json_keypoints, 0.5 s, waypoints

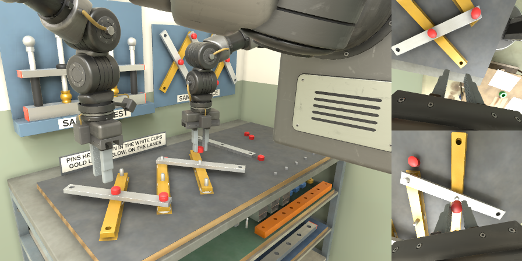R 536 -113 104, 0 0 -100, -40 -92 0, 22. L 470 258 162, 0 0 -100, -100 6 0, 32. Camera -56 524 433, 66 -69 -30, -72 -70 1
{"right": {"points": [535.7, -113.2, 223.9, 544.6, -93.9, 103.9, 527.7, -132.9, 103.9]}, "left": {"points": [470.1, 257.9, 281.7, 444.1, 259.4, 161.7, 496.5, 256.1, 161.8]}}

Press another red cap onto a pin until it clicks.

{"right": {"points": [535.9, -113.3, 186.2, 539.7, -104.6, 66.2, 531.8, -122.9, 66.3]}, "left": {"points": [469.8, 257.5, 281.7, 444.2, 259.2, 161.6, 496.6, 255.9, 161.9]}}
